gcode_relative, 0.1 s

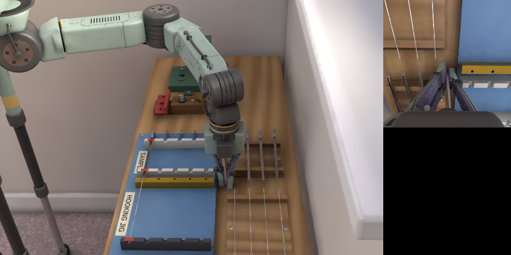R 710 -285 5, 0 0 -100, -99 11 0, 5. Camera 645 -1151 785, 0 81 -59, 100 -4 -6

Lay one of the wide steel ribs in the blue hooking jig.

G91 G1 X0.0 Y0.0 Z0.0 A0.0 B0.0 C0.0 S0.0
